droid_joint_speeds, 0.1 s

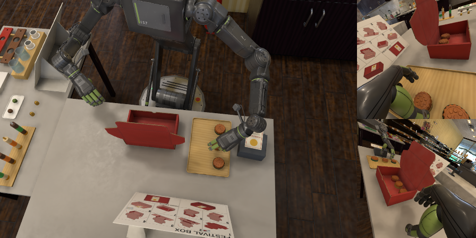R joints 16 40 -7 113 79 -76 -20, 428 -182 956, -3 32 -95, 63 74 23, 57, tips 15 11 124, 21 83 125, 4 83 125, -12 83 121, -27 85 109. L joints 20 59 -20 71 106 -67 -52, 452 409 847, -11 -29 -95, -78 61 -10, 75, tips 15 -1 124, 24 -92 126, 6 -92 125, -10 -40 66, -22 -40 59. Torso joints 459. Base. Camera 917 401 2011, -41 -16 -90, -29 96 -4

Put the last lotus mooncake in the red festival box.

[0.00, 0.00, 0.00, 0.00, 0.00, 0.00, 0.00, 0.41, 0.000, 0.000, 0.000, 0.000, 0.000, 0.000, 0.000, 0.000, 0.000, 0.000, 0.000, 0.000, 0.000, 0.000, 0.000, -0.02, -0.18, -0.03, -0.25, -0.05, 0.05, -0.23, 0.21, 0.000, 0.000, 0.000, 0.000, 0.000, 0.000, 0.000, 0.000, 0.000, 0.000, 0.000, 0.000, 0.000, 0.000, 0.000, 0.000, 0.000, 0.000, 0.00]
